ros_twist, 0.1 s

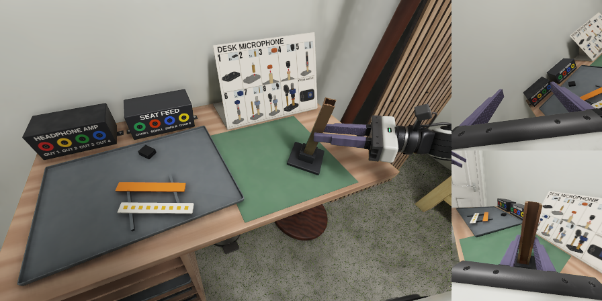R 514 -372 114, 61 75 -25, 78 -63 0, 34. L 430 389 350, 95 -14 -28, -25 -88 -40, 128. Base. Head -13 46. Camera 148 -18 494, 68 -16 -72, -22 -97 0

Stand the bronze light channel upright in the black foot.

right_twist: {linear: {x: -0.001, y: 0.001, z: -0.013}, angular: {x: 0.00, y: 0.00, z: 0.00}}
right_gripper: {position: 0.025}
left_twist: {linear: {x: 0.000, y: 0.000, z: 0.000}, angular: {x: 0.00, y: 0.00, z: 0.00}}
left_gripper: {position: 0.128}
cmd_vel: {linear: {x: 0.000, y: 0.000}, angular: {z: 0.00}}
head: {pan: 0.00, tilt: 0.00}
